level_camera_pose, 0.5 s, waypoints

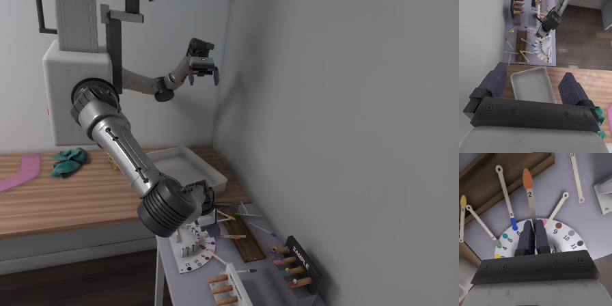R 50 731 830, 41 91 1, 3 0 -100, 7. L -60 308 1252, 26 60 -76, -95 4 -30, 94. Base. Camera 1614, 6 45 89, 99 -14 0
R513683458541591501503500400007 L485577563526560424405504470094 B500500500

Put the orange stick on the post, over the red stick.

R493681465523591534583500443000
